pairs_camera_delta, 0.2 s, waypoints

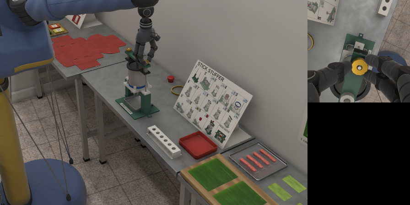R -39 -214 2125, -1 83 56, -70 39 -60, 21, tips 0 -23 177, 15 20 178, -15 20 178. Base. Camera 1330, 1 -83 -56

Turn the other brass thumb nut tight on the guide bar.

position x=-1 y=+0 z=-1 rotation rx=-0.2 ry=+19.9 rz=+13.4 grip=-14 thumb thumb_x=+0 thumb_y=+14 thumb_z=-5 index index_x=+0 index_y=-10 index_z=-4 middle middle_x=+0 middle_y=-10 middle_z=-4 | base forward=+0 left=+0 turn_left=+0.0
